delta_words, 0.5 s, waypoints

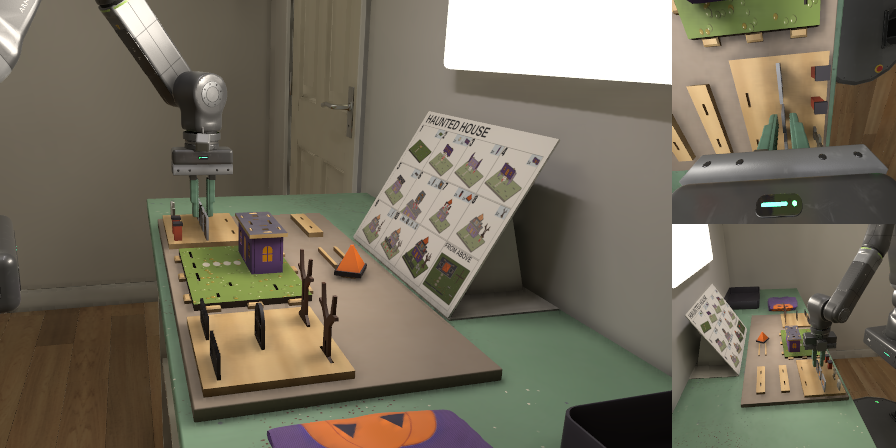R -247 300 1177, 0 100 0, -95 0 -31, 16. Base. Camera 366, 1 26 97, 100 -4 0

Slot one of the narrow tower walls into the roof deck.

R down 7 tipaway 0
